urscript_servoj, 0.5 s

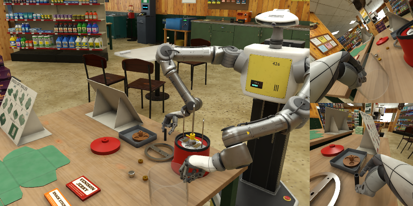R joints 82 65 -127 127 -148 87 24, 450 -424 57, 53 -2 -85, -3 -100 0, 15, tips 15 28 134, 17 72 135, 7 47 80, -11 43 71. L joints 73 16 -54 35 115 -48 -62, 834 -32 135, 12 -34 -93, -32 87 -36, 0, tips 17 -43 133, 26 -58 135, 6 -56 135, -11 -47 60. Torso joints 682. Base. Camera 1569 411 794, -72 -59 -37, -64 77 0
servoj([1.4306, 1.1358, -2.2240, 2.2202, -2.5837, 1.5119, 0.4228]) # right
rq_move(217) # right
set_thumb([0.015, 0.028, 0.134]) # right
set_index([0.017, 0.072, 0.135]) # right
set_middle([0.007, 0.047, 0.080]) # right
set_ring([-0.011, 0.043, 0.071]) # right
servoj([1.2822, 0.2849, -0.9359, 0.6057, 2.0004, -0.8403, -1.0863]) # left
rq_move(255) # left
set_thumb([0.017, -0.043, 0.133]) # left
set_index([0.026, -0.058, 0.135]) # left
set_middle([0.006, -0.056, 0.135]) # left
set_ring([-0.011, -0.047, 0.060]) # left
set_torso([0.682])
set_base([0.000, 0.000, 0.0000])

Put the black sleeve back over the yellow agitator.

servoj([1.3966, 1.1055, -2.2113, 2.1584, -2.5917, 1.4854, 0.4194]) # right
rq_move(212) # right
set_thumb([0.015, 0.026, 0.134]) # right
set_index([0.017, 0.074, 0.135]) # right
set_middle([0.007, 0.047, 0.081]) # right
servoj([1.2792, 0.2889, -0.9341, 0.6136, 2.0030, -0.8375, -1.0872]) # left
set_thumb([0.013, -0.081, 0.112]) # left
set_index([0.020, -0.036, 0.123]) # left
set_middle([0.004, -0.034, 0.119]) # left
set_ring([-0.011, -0.046, 0.061]) # left
